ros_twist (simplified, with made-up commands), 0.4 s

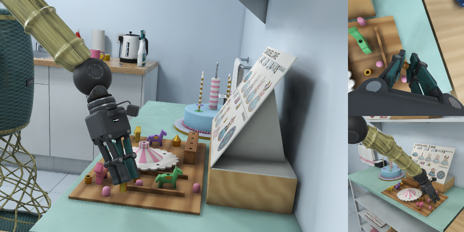R 725 -681 912, 41 -29 -87, -57 -82 0, 15. Base. Camera 852 -1409 1244, -4 97 -25, 100 6 8

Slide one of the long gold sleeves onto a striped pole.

twist: {linear: {x: 0.001, y: -0.001, z: 0.056}, angular: {x: 0.00, y: 0.00, z: 0.00}}
gripper: {position: 0.000}
cmd_vel: {linear: {x: 0.000, y: 0.000}, angular: {z: 0.000}}
